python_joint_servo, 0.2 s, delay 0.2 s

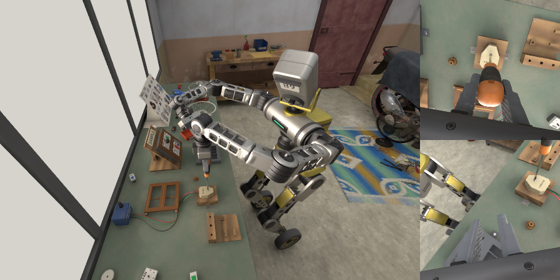R joints 104 40 -98 72 -35 92 94, 465 -139 215, -36 61 -71, 86 50 0, 23. L joints 106 16 -86 68 -78 104 -143, 508 69 228, 0 0 -100, 30 95 0, 30. Torso joints 329. Base. Camera 651 597 808, -23 -74 -63, -94 34 -5
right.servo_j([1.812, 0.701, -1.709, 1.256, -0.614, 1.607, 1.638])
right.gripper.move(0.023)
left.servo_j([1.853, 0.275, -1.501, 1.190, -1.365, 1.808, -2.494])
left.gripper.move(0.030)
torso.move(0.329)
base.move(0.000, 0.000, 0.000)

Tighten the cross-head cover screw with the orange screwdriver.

left.servo_j([1.880, 0.279, -1.549, 1.192, -1.326, 1.778, -1.639])
left.gripper.move(0.001)
